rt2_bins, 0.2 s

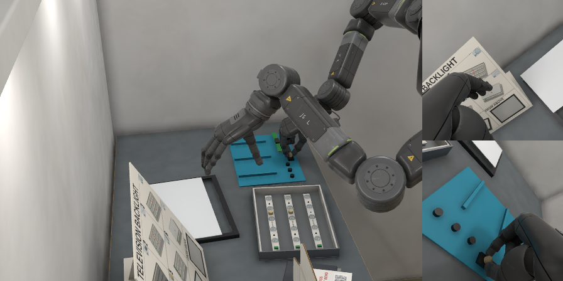R 341 -370 827, 8 -19 -98, 100 2 8, 0, tips 10 35 124, 16 56 126, 6 45 64, -10 43 57, -22 42 51. L 553 63 1053, 0 0 -100, -100 0 0, 96, tips 15 12 123, 21 -106 124, 4 -106 125, -13 -107 122, -28 -104 102. Base. Camera 685 1439 1827, -5 -89 -46, -99 9 -5

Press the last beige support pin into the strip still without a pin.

0 128 128 127 128 128 128 254 128 128 128 128 128 128 128 128 128 128 128 128 128 128 128 128 128 128 128 128 128 0 128 128 128 128 128 128 128 128 128 128 128 128 128 128 128 128 128 128
